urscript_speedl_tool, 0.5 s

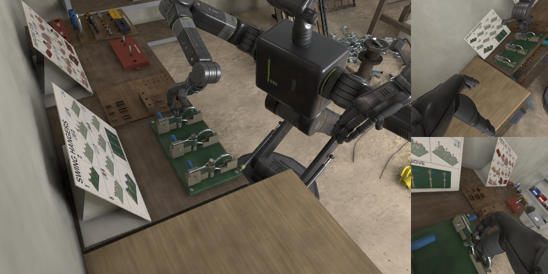R -82 783 910, 0 100 -1, -84 0 54, 4, tips 12 37 124, 24 55 125, 6 58 126, -10 43 56, -22 42 51. L 382 549 582, 0 100 0, 98 0 22, 96, tips 15 12 123, 21 -106 124, 4 -106 125, -13 -107 122, -28 -104 102. Base. Camera 861, 2 71 71, 100 -2 0

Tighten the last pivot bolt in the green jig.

speedl(in_tool([0.002, -0.001, 0.001, 0.00, -0.01, 1.35]), a=5) # right
rq_move(255) # right
set_thumb([0.007, 0.001, -0.001]) # right
set_index([0.000, 0.000, 0.000]) # right
set_middle([-0.001, -0.001, -0.002]) # right
set_ring([0.000, 0.000, 0.000]) # right
set_little([0.000, 0.000, 0.000]) # right
speedl(in_tool([0.001, -0.001, 0.000, 0.00, 0.00, 0.00]), a=5) # left
rq_move(0) # left
set_thumb([0.000, 0.000, 0.000]) # left
set_index([0.000, 0.000, 0.000]) # left
set_middle([0.000, 0.000, 0.000]) # left
set_ring([0.000, 0.000, 0.000]) # left
set_little([0.000, 0.000, 0.000]) # left
set_base([0.000, 0.000, 0.000])
